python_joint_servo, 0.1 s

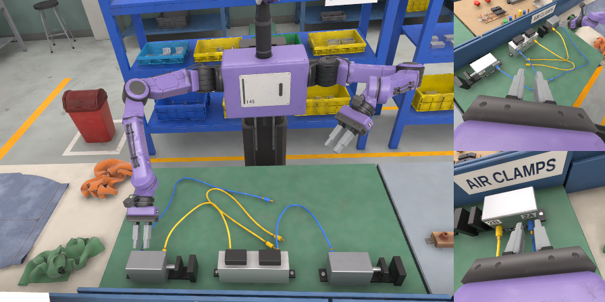R joints 114 57 33 86 32 18 79, 682 -431 67, 79 -3 -61, -3 -100 0, 23. L joints 91 77 108 120 91 64 -28, 510 189 308, 47 -63 -62, -80 -60 0, 23. Torso joints 762. Base. Camera 1293 -40 972, -76 -9 -64, -4 99 -9
right.servo_j([1.989, 0.991, 0.578, 1.496, 0.561, 0.308, 1.370])
right.gripper.move(0.023)
left.servo_j([1.591, 1.349, 1.884, 2.097, 1.589, 1.122, -0.480])
left.gripper.move(0.023)
torso.move(0.762)
base.move(0.000, 0.000, 0.000)

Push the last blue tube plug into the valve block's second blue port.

right.servo_j([2.149, 1.102, 0.516, 1.728, 0.502, 0.430, 1.297])
base.move(0.000, 0.000, -0.001)
